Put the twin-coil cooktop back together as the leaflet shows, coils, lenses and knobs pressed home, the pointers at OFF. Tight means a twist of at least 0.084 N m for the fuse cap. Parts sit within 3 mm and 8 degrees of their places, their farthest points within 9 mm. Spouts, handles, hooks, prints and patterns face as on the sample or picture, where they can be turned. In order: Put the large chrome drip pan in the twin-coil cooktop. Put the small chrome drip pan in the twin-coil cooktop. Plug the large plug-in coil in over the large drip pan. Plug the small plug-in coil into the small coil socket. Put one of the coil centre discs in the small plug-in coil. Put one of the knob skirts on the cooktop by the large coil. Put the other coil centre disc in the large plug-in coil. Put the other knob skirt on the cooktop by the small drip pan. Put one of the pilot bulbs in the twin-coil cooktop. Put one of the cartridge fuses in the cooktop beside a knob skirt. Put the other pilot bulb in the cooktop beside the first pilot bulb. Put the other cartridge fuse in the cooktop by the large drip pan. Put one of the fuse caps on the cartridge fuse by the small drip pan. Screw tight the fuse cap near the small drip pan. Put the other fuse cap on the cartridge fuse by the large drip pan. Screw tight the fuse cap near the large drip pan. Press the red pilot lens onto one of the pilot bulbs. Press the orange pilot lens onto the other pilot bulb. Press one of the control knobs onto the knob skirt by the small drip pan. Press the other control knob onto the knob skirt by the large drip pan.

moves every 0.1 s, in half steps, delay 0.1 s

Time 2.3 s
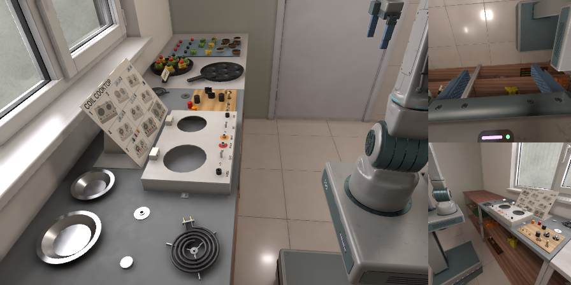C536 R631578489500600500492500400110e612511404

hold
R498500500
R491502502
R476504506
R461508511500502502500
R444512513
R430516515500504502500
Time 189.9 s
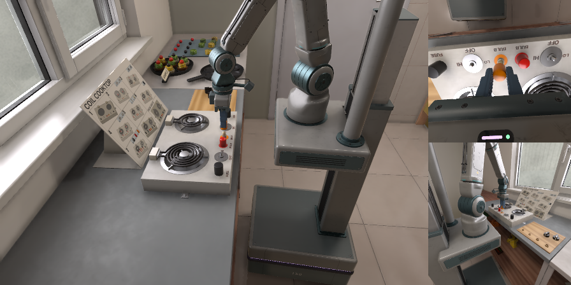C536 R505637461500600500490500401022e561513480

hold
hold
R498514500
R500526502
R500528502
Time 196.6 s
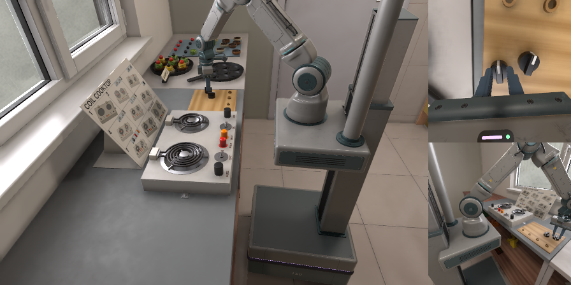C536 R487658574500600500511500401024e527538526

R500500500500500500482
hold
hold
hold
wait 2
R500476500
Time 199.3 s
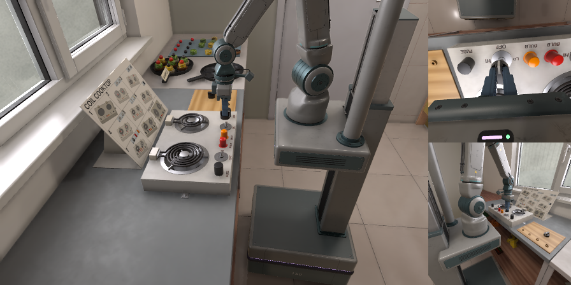C536 R507637478500600500490500400010e566512486

hold
hold
hold
R500506500
R500514500
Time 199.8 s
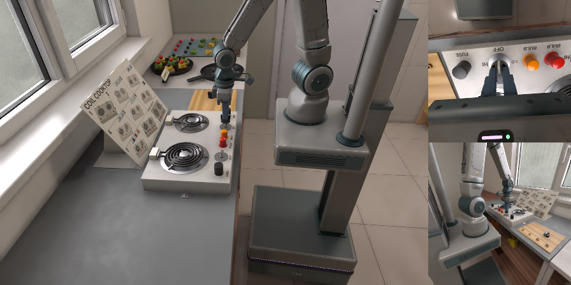C536 R507639478500600500490500401010e563512485

R500516500
R500512500
R500506500
hold
hold
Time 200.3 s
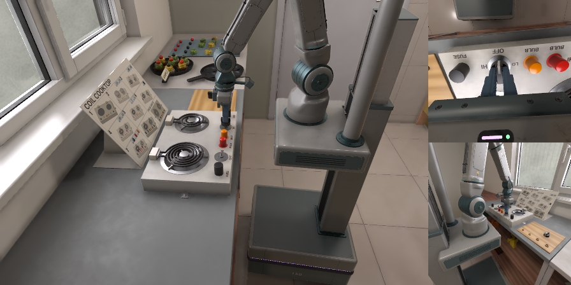C536 R507642477500600500490500401010e560513485

R500508500
R500516500
R500520500
R500518502
R500518500500500500500
hold
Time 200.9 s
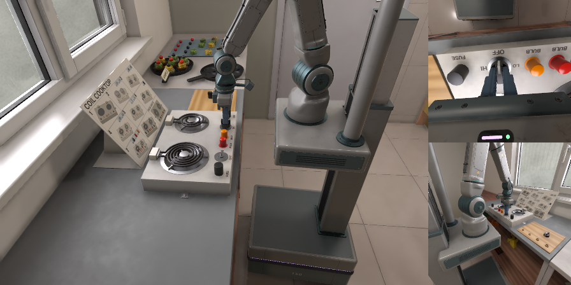C536 R507644478500600500490500401010e558514484

hold
R500508500
R500500500
R500498500
hold
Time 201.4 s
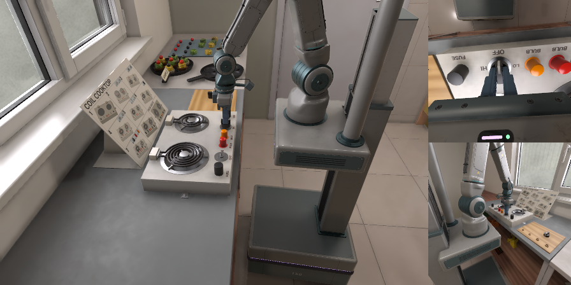C536 R507644478500600500490500401010e558514484

hold
R500498500500500500510
R500498500500500500509
R500500500
hold
hold
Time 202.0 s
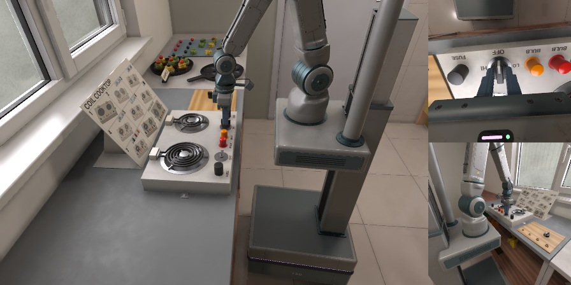C536 R507644478500600500490500401019e558513484

hold
R498476508
R496456522500500500505
R490456563500502500500
R479474604
R473486627500504500500
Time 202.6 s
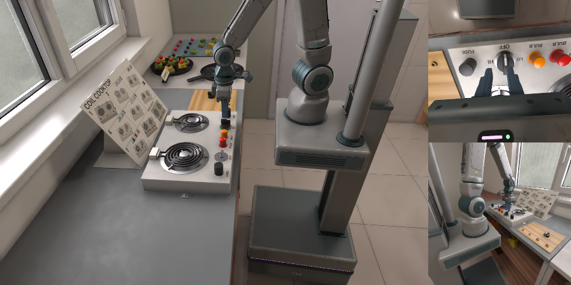C536 R506637483500600500489500401024e564512487

R476492632
R476494632500502500500
R476498632500504500500
R474502631502504500500
R474506631e442522535
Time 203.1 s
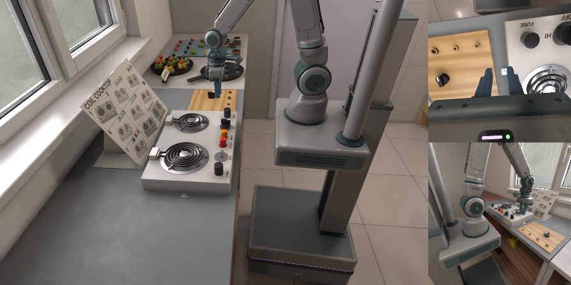C536 R499635517500600499486499401024e557514495

R474514629502502500500
R475522628502504500500
R478536622500504500500
R479550608500504500500
R486554571
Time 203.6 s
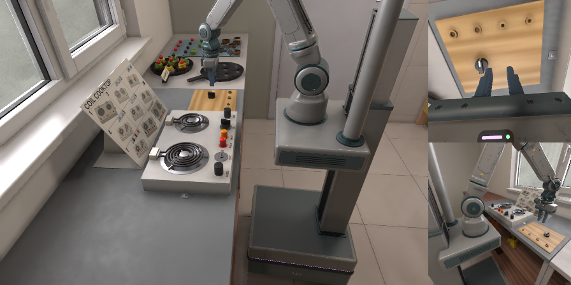C536 R493639551500600499484499401024e541522508

R493548533
R498528508
R498510502
hold
hold
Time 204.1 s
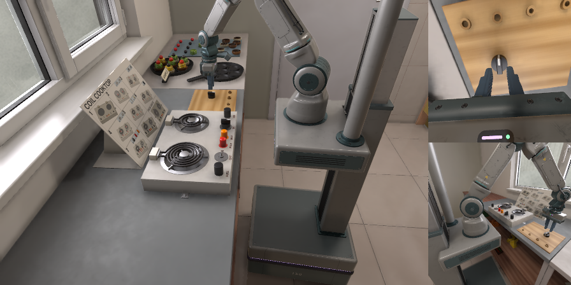C536 R491649561500600499483499402024e534529516

hold
hold
R500518500
R500536500500502500500
R500542500
R500534500
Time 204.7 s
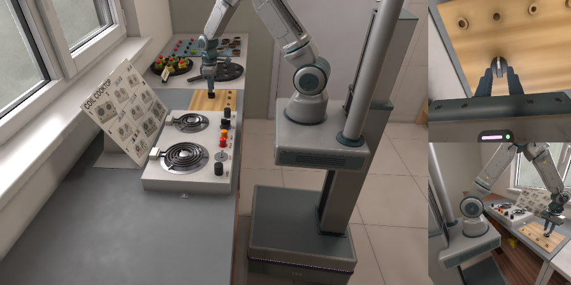C536 R491654561500600500482500402024e532530517

R502520500
R500508500
hold
R500500500500500500482
hold
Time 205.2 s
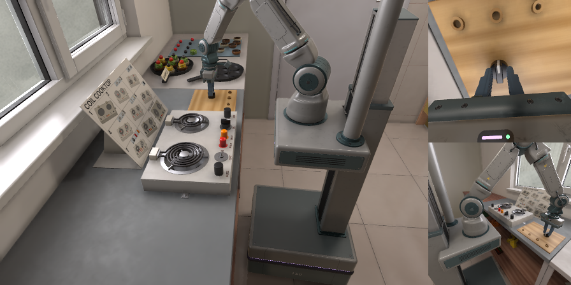C536 R491658561500600500482500402023e530532519

hold
hold
R500500500500500500496
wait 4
R501478494
R501454484
R505434454
R507428424500498500500
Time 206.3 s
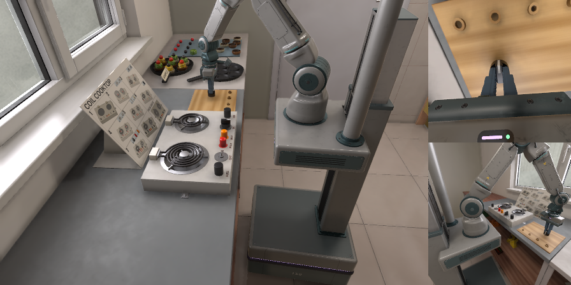C536 R491653560500600500482500402010e532530516

R509426404
R508430396500498500500
R510442390500498500500
R511456384500496500500
R512470378
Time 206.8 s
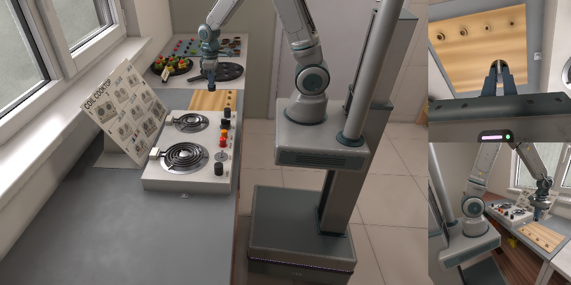C536 R493635536499600500483500401010e548517500

R510478376498498498500
R511488374498498498500
R511494374
R511498374498498500500
R510500376
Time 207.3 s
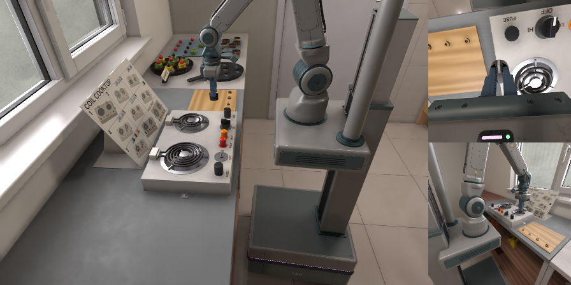C536 R496630503500600501485501401010e561513490

R511502374500498500500
R511502374500498502500
R511502374498496502500
R510504376
R510508376
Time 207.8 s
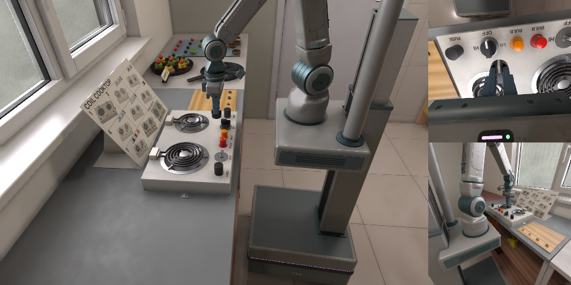C536 R499630469500600501488500401010e563512484

R510512376500498500500
R510516380
R510522390498498500500
R507530426
R503534464
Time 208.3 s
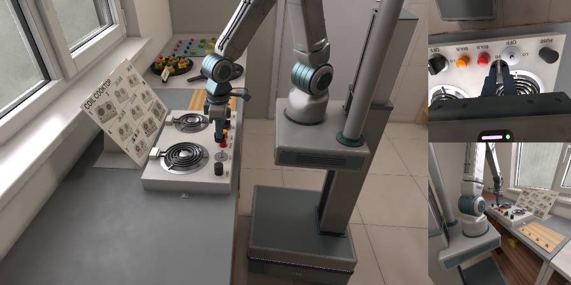C536 R502634438500600501489500401010e556515473

R500524490
R500510498
hold
hold
R499506504e502502492
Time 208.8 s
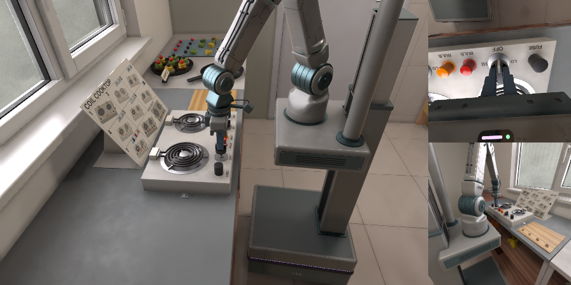C536 R502639433500600500489500401010e553517469

R501512504
R502514502500500498500
R500512502
hold
hold
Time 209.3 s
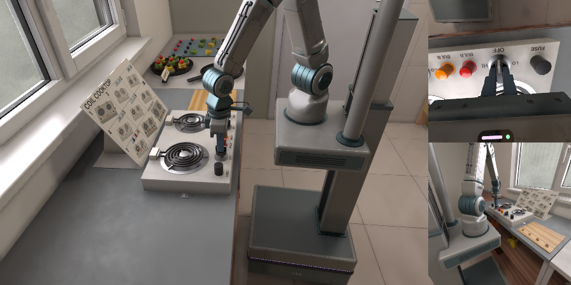C536 R503641433501600500490500401010e552518468

hold
R500510502
R500518502
R500522502
R500518502
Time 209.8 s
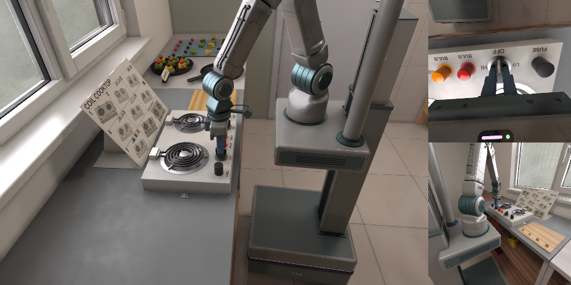C536 R503644433501600500490500401010e550519467

R500518502
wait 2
R500508500
R500500500
R500498500
hold
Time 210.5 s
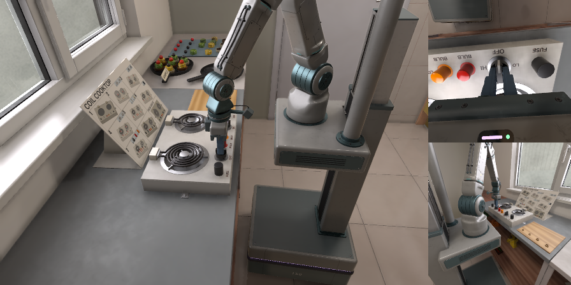C536 R503644433500600500490500401010e550519467

hold
R500498500500500500510
R500500500500500500509
R500500500
hold
hold
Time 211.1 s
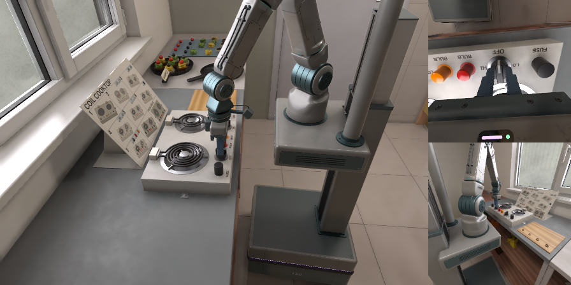C536 R502644433500600500490500401019e550519467

hold
R500482500
R502462500
R508434500
R515418499
R519410498
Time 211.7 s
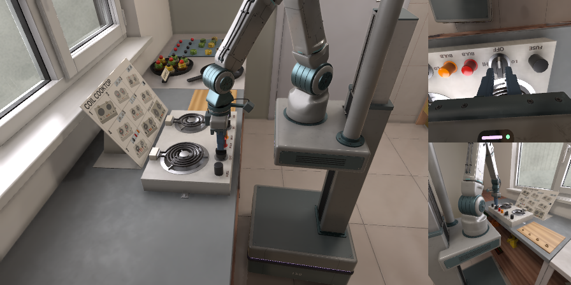C536 R503636433500600500490500401019e555516470

R521414498
R516434499
R510456500
R504480499
hold
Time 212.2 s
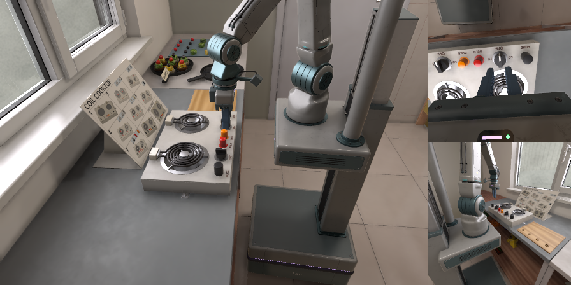C536 R507617433500600500490500401019e567512477

R500500500
hold
hold
hold
hold
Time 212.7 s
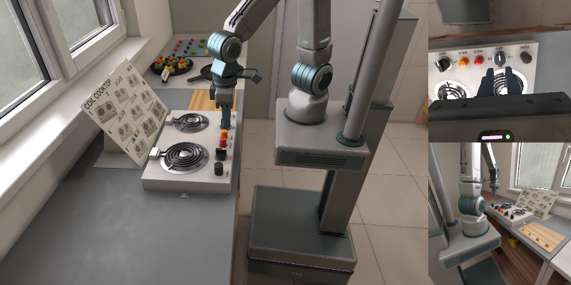C536 R507616432500600500490500401019e568512478

hold
hold
hold
hold
hold
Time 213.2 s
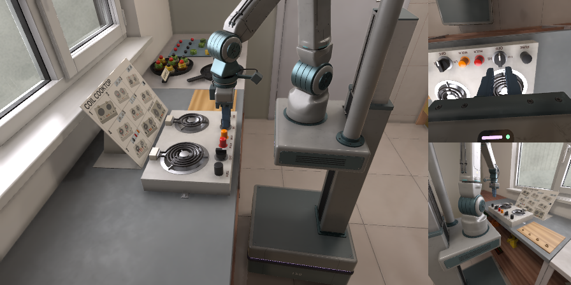C536 R507616432500600500490500401019e568512478

done
